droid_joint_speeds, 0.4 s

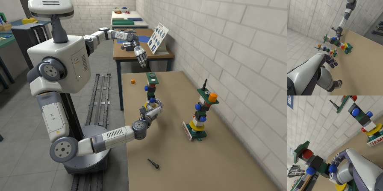R joints 34 41 -43 88 139 -38 2, 566 -77 134, -26 97 -1, 97 26 0, 22, tips 14 26 124, 24 62 125, 6 64 125, -10 43 56, -22 42 51. L joints 84 90 -81 124 116 -42 -58, 466 279 201, 45 -11 -89, -23 95 -23, 47, tips 15 -15 124, 24 -78 125, 6 -78 125, -10 -40 66, -22 -39 59. Torso joints 578. Base. Camera 576 -763 669, -8 81 -59, 99 11 3

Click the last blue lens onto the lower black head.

[0.00, 0.00, 0.00, 0.00, 0.00, 0.00, 0.00, 0.93, 0.000, 0.000, 0.000, 0.000, 0.000, 0.000, 0.000, 0.000, 0.000, 0.000, 0.000, 0.000, 0.000, 0.000, 0.000, -0.18, 0.02, -0.09, -0.20, 0.22, -0.56, -0.42, 0.51, 0.000, 0.000, 0.000, 0.000, 0.000, 0.000, 0.000, 0.000, 0.000, 0.000, 0.000, 0.000, 0.000, 0.000, 0.000, 0.000, 0.000, 0.000, 0.000]
